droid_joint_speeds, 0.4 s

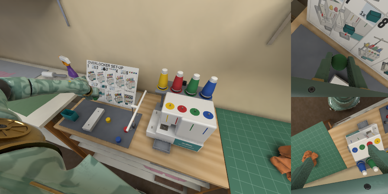R joints 154 29 -96 90 -94 143 -168, 323 -129 644, 0 0 -100, 0 100 0, 110. L joints 43 83 -70 87 65 -46 -105, 429 624 104, 39 31 -86, 60 -80 -1, 30. Torso joints 366. Base. Head 30 45. Camera 127 41 646, 62 35 -70, 50 -87 0

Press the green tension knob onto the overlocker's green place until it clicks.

[0.00, 0.00, 0.00, 0.00, 0.00, 0.00, 0.00, 0.00, 0.10, 0.12, 0.13, 0.75, -0.02, -0.46, 0.18, 1.00, 0.000, 0.000, 0.000, 0.000, 0.00, 0.00]
